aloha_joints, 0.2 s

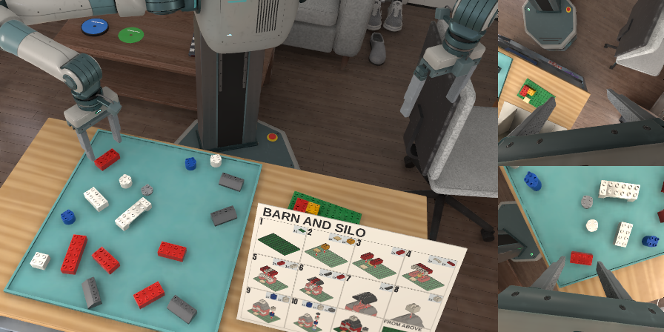R joints 112 96 -117 139 -95 88 9, 330 -461 72, 0 1 -100, 56 -83 -1, 78. L joints 114 55 -93 106 108 -102 61, 548 328 289, 0 0 -100, -15 99 0, 128. Torso joints 615. Base. Camera 1213 -349 1064, -58 20 -79, 26 96 6
[1.989, 0.954, -1.630, 1.846, 1.880, -1.775, 1.068, 1.00, 1.963, 1.679, -2.034, 2.421, -1.650, 1.544, 0.159, 0.61, 0.615, 0.000, 0.000, 0.000]

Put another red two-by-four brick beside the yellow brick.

[1.989, 0.954, -1.630, 1.847, 1.879, -1.775, 1.069, 1.00, 1.931, 1.685, -2.056, 2.418, -1.695, 1.512, 0.153, 0.61, 0.615, 0.000, 0.000, 0.000]
